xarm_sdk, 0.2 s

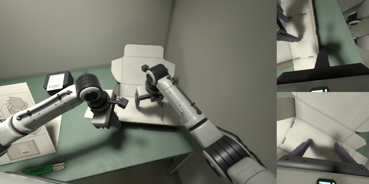R 545 33 17, 20 10 -98, 43 -90 0, 105. L 386 145 57, 10 -17 -98, -99 -8 -8, 0. Base. Head 10 50. Camera 143 13 582, 64 11 -76, 17 -98 0
right.set_servo_cartesian([545.1, 32.7, 16.9, -180.0, -12.8, 25.5])
right.set_gripper_position(700)
left.set_servo_cartesian([386.2, 145.4, 56.5, -175.2, -10.1, -86.0])
left.set_gripper_position(0)
base.move(0.0, 0.0, 0.0)
head.move(10.0, 49.9)

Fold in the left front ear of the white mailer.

right.set_servo_cartesian([541.9, 30.4, -1.5, -179.9, -12.0, 25.7])
right.set_gripper_position(704)
left.set_servo_cartesian([384.9, 184.4, 49.4, -168.3, -7.9, -86.6])
base.move(-0.1, 0.0, 0.0)
head.move(9.9, 49.9)
